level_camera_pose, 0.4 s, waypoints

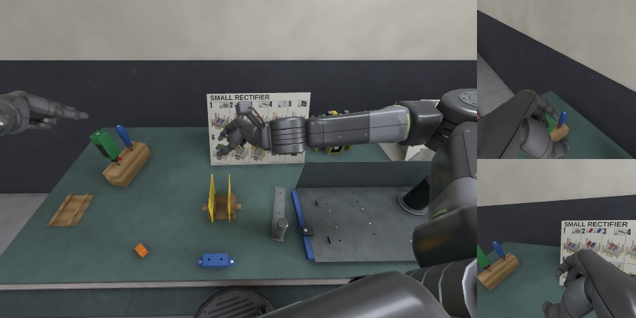R -49 366 401, -70 71 1, -3 -5 100, 29, tips 15 16 124, 15 77 125, 6 44 74, -10 40 66, -22 39 60. L -390 249 385, 37 64 67, 87 0 -49, 21, tips 15 -22 124, 15 -73 126, 6 -44 74, -10 -41 66, -22 -39 60. Base. Head -16 47. Camera 631, 0 73 68, 100 0 0
R488592350430571501497495600029t500500500i500500500m500500500r500500500l500500500 L403562346537564567587500451021t500500500i500500500m500500500r500500500l500500500 B500500500 E500500

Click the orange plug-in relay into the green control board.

R461613328440577477459496591029t499500500r500500501
